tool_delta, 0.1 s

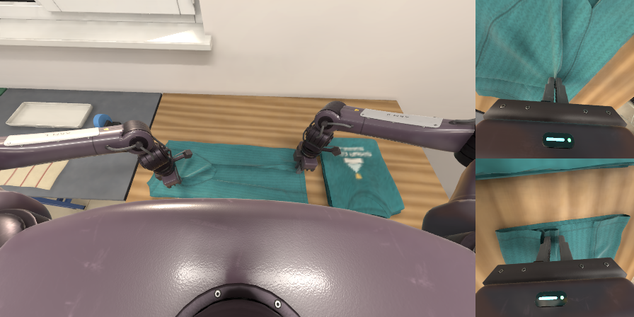R 263 638 259, -1 99 -16, -6 -16 -99, 16. L -245 626 208, 1 100 0, 42 0 -91, 3. Base. Camera 665, 0 90 44, 100 0 0

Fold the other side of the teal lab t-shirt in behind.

R500505502502500500500 L500501499501500501506 B500500500
